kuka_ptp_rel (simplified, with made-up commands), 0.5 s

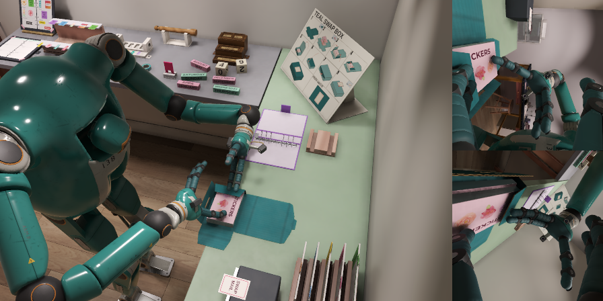R joints 58 56 -72 114 60 -10 -39, 433 16 95, 30 87 -38, -54 49 68, 126, tips 0 -80 142, 12 81 143, -12 81 143. L joints 34 20 -1 84 99 -83 108, 479 61 122, 1 -99 -17, 0 -17 99, 126, tips 0 80 143, 12 -78 144, -12 -78 145. Torso joints 475. Base. Camera 719 -611 989, -24 64 -73, 95 30 -5

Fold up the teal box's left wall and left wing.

R: PTP_REL {A1 0.05, A2 0.02, A3 -0.04, A4 -0.01, A5 0.03, A6 0.04, A7 0.00}
R: SET_thumb({thumb_x 0.0, thumb_y -2.8, thumb_z -1.5})
L: PTP_REL {A1 0.09, A2 2.32, A3 1.33, A4 -0.82, A5 1.42, A6 -1.98, A7 -0.36}
L: SET_index({index_x 0.0, index_y -1.1, index_z -0.8})
L: SET_middle({middle_x 0.0, middle_y -1.0, middle_z -1.2})
